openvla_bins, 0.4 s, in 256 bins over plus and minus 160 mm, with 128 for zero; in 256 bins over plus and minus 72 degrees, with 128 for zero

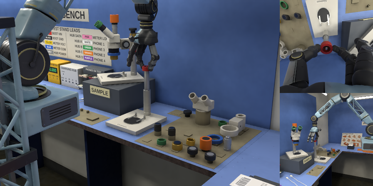R 31 -131 1579, 1 95 31, -64 -23 73, 33, tips 0 -29 175, 30 96 176, 0 27 177, -30 99 175. Base. Camera 599, -2 -96 -29

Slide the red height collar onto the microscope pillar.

129 149 134 128 128 128 30 128 128 128 128 128 128 128 128 128 128 128 128 128 128 128
